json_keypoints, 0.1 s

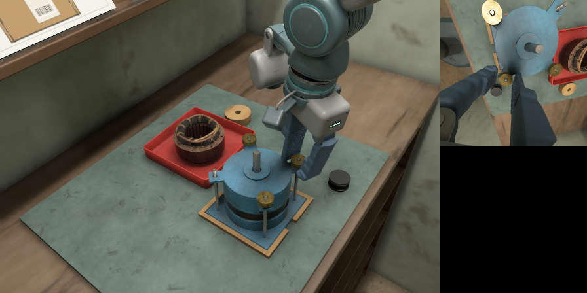R 447 -276 122, 10 -11 -99, 68 -72 15, 31. Camera 412 180 545, 25 -71 -66, -96 -28 -6
{"arm": {"points": [434.7, -262.6, 241.0, 429.4, -257.1, 118.5, 464.3, -294.1, 126.1]}}

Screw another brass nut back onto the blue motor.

{"arm": {"points": [433.8, -264.6, 240.7, 426.4, -262.1, 118.2, 474.4, -278.7, 125.7]}}
